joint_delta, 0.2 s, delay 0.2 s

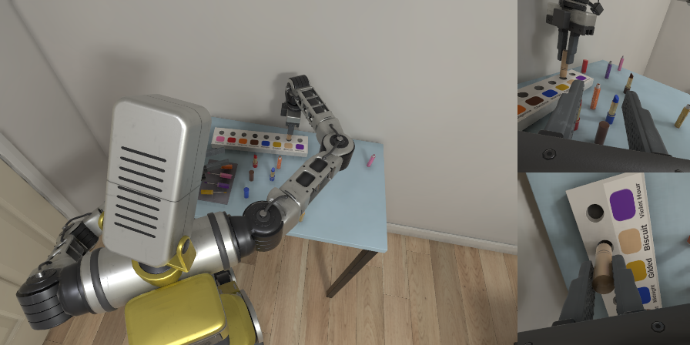R joints 86 66 -90 65 -90 86 118, 477 -509 87, 0 0 -100, -88 47 0, 18. L joints 46 7 -68 85 -61 26 -73, 394 -223 149, -2 -100 0, -100 2 0, 40. Torso joints 354. Base. Camera -216 -89 999, 50 -22 -84, -35 -94 3

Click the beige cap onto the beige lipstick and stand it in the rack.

R497502500503500497504482 B500500500
